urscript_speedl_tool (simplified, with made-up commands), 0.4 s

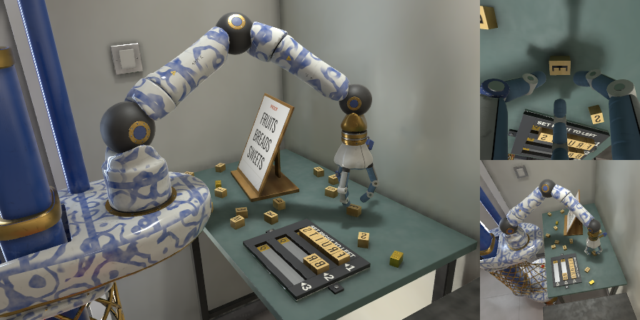R 253 465 874, 0 100 -1, 33 -1 -94, 40, tips 0 -29 146, 24 14 146, -25 14 146. Base. Camera 523, -3 36 93, 100 8 0

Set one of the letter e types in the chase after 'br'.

speedl(in_tool([0.001, -0.002, 0.001, 0.01, -0.01, 0.00]), a=5)
rq_move(182)
set_thumb([0.000, 0.000, 0.000])
set_index([0.000, 0.000, 0.000])
set_middle([0.000, 0.000, 0.000])
set_base([0.000, 0.000, 0.000])
